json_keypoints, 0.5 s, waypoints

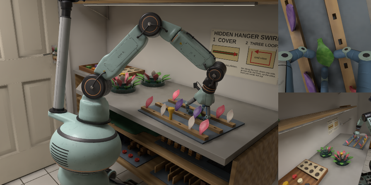R 235 -401 19, 13 32 -94, 51 -83 -22, 47, tips 0 -32 133, 27 15 133, -27 16 132. Base. Camera -830 -818 499, 77 55 -32, 59 -81 2
{"arm": {"points": [220.1, -439.2, 131.2, 218.2, -372.7, 25.9, 252.2, -428.6, 11.3], "thumb": [0.0, -31.6, 132.9], "index": [27.4, 15.5, 132.6], "middle": [-27.2, 15.8, 132.4]}, "base": [0.0, 0.0, 0.000]}

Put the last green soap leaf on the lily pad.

{"arm": {"points": [220.2, -439.2, 130.5, 224.1, -382.1, 22.8, 246.6, -419.1, 13.1], "thumb": [0.0, -26.0, 131.1], "index": [19.7, 11.5, 130.8], "middle": [-19.5, 11.7, 130.7]}, "base": [0.0, 0.2, 0.000]}
